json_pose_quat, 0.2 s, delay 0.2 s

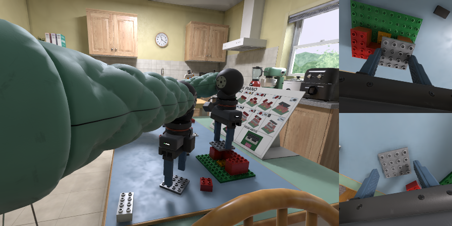R 736 52 47, 0 0 -100, 36 93 0, 72. L 888 213 85, 0 0 -100, -41 91 0, 57. Camera 761 -354 309, -11 97 -22, 99 12 3
{"right": {"position": [0.736, 0.052, 0.047], "rotation": [0.002, -0.185, -0.983, 0.001], "gripper": 0.072}, "left": {"position": [0.888, 0.213, 0.085], "rotation": [0.000, 0.211, -0.977, -0.001], "gripper": 0.057}}

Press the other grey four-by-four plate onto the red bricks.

{"right": {"position": [0.736, 0.053, 0.047]}, "left": {"position": [0.888, 0.214, 0.084], "gripper": 0.047}}
